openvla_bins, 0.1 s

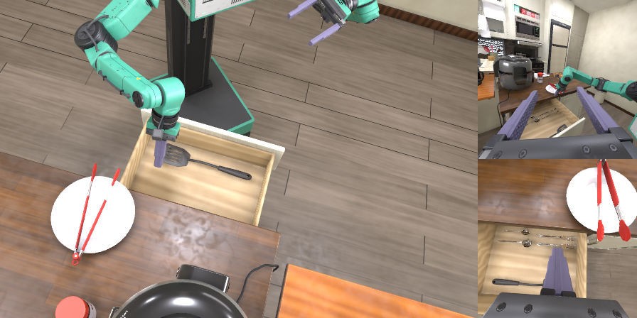R -227 10 1140, -23 77 59, -96 -28 0, 0. L 166 -342 1054, -77 56 -30, -60 -79 7, 80. Camera 1912, 13 -43 -89

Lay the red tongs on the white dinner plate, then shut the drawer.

139 121 141 128 128 128 0 128 128 128 128 128 128 255
